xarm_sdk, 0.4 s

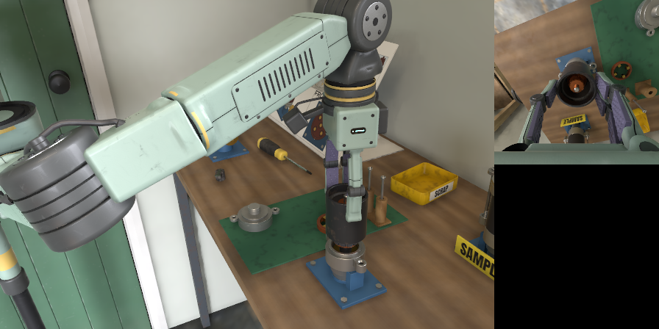R 708 -224 156, 0 0 -100, 20 98 0, 59. Base. Camera 457 -702 497, 20 86 -47, 96 -27 -9
arm.set_servo_cartesian([708.2, -224.4, 155.9, -179.8, -0.2, 168.2])
arm.set_gripper_position(417)
base.move(0.0, 0.0, 0.0)

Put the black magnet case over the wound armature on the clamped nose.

arm.set_servo_cartesian([708.2, -224.4, 145.9, -179.9, -0.2, 168.2])
arm.set_gripper_position(349)
base.move(-0.1, 0.0, 0.0)
